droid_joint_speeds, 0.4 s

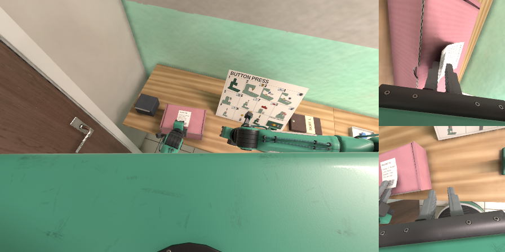R joints 35 52 -86 124 11 -66 100, 416 -183 991, 47 12 -87, -18 -96 -23, 22. L joints -11 -8 -18 90 -21 -32 104, 515 40 888, 76 -15 -64, 63 -12 77, 13. Torso joints 926. Base. Camera 116 -2 1695, 43 0 -90, 0 -100 0

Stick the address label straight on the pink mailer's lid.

[0.00, 0.00, 0.00, -0.01, 0.00, 0.01, 0.00, 0.80, -0.12, 0.04, -0.06, 0.27, 0.02, -0.21, -0.03, 0.88, 0.003, 0.000, 0.000, 0.000]
